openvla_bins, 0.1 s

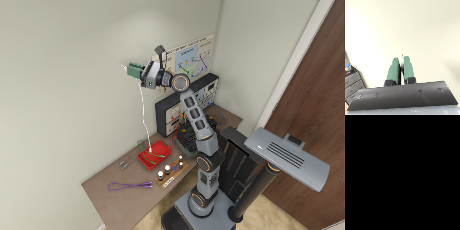R -151 -169 622, -96 -26 0, 21 -77 61, 11. Base. Camera 1039, 1 -73 -68

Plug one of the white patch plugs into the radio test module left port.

148 119 132 128 143 142 0 128 128 128
